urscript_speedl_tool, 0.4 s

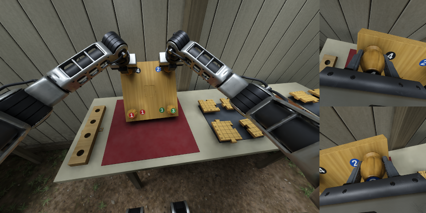R 43 242 560, -10 71 70, 99 0 14, 52. L -165 242 528, -10 71 69, 99 1 13, 52. Base. Camera 1266, 0 69 73, 100 0 0

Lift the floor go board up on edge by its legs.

speedl(in_tool([-0.130, 0.001, -0.153, 0.00, 0.00, 0.00]), a=5) # right
rq_move(158) # right
speedl(in_tool([-0.131, 0.001, -0.154, 0.00, 0.00, 0.00]), a=5) # left
rq_move(157) # left
set_base([0.000, 0.000, 0.000])
